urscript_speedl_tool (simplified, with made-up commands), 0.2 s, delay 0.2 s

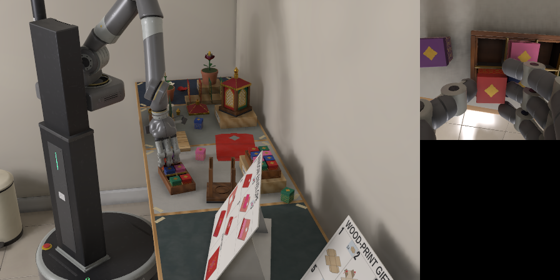R -172 1014 1869, 9 100 -4, 35 -7 -93, 32, tips 0 -27 176, 30 23 178, 0 28 179, -30 23 177. Base. Camera 1087, 0 45 89, 100 0 0

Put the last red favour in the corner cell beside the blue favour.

speedl(in_tool([0.000, 0.000, 0.000, 0.00, 0.00, 0.00]), a=5)
rq_move(184)
set_thumb([0.000, -0.021, 0.001])
set_index([0.000, 0.014, 0.000])
set_middle([0.000, 0.016, 0.000])
set_ring([0.000, 0.014, 0.000])
set_base([0.000, 0.000, 0.00])
